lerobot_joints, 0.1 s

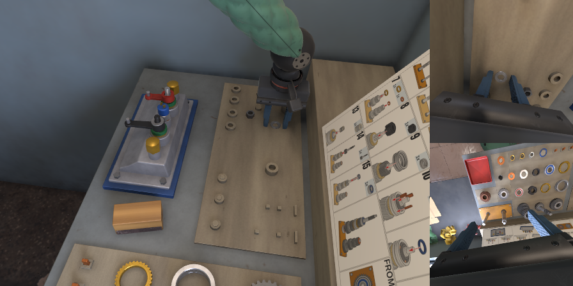R joints 109 42 -88 118 -71 96 -103, 632 -104 400, 0 0 -100, 0 100 0, 110. L joints -65 145 -3 68 164 -43 64, 838 700 12, 0 0 -100, -100 8 0, 36. Torso joints 667. Base. Camera 710 112 601, -2 65 -76, 100 6 2
{"right_j1.pos": 108.6, "right_j2.pos": 42.4, "right_j3.pos": -88.0, "right_j4.pos": 117.9, "right_j5.pos": -71.4, "right_j6.pos": 96.3, "right_j7.pos": -103.3, "right_grip.pos": 100, "left_j1.pos": -64.8, "left_j2.pos": 145.0, "left_j3.pos": -2.9, "left_j4.pos": 68.4, "left_j5.pos": 163.6, "left_j6.pos": -43.1, "left_j7.pos": 63.8, "left_grip.pos": 33, "t1.pos": 667.3, "forward.pos": 0.0, "left.pos": 0.0, "turn_left.pos": 0.0}

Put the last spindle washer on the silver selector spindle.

{"right_j1.pos": 108.6, "right_j2.pos": 42.5, "right_j3.pos": -88.0, "right_j4.pos": 117.9, "right_j5.pos": -71.4, "right_j6.pos": 96.3, "right_j7.pos": -103.3, "right_grip.pos": 100, "left_j1.pos": -64.6, "left_j2.pos": 145.1, "left_j3.pos": -3.0, "left_j4.pos": 68.7, "left_j5.pos": 163.4, "left_j6.pos": -42.5, "left_j7.pos": 64.1, "left_grip.pos": 27, "t1.pos": 667.1, "forward.pos": 0.0, "left.pos": 0.0, "turn_left.pos": 0.0}
